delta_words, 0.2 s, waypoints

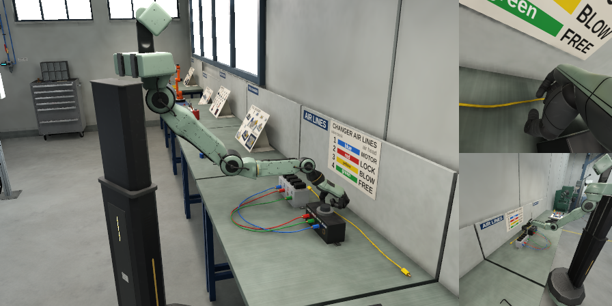R 470 812 1567, 7 100 7, 96 -5 -29, 17, tips 22 31 129, 23 82 131, 8 53 89, -13 48 79. Base. Camera 848, -1 32 95, 100 3 0

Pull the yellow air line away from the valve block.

R right 15 down 25 away 15 tipaway 0 close 1t500500500i500500500m500500499r500500500 B500500500
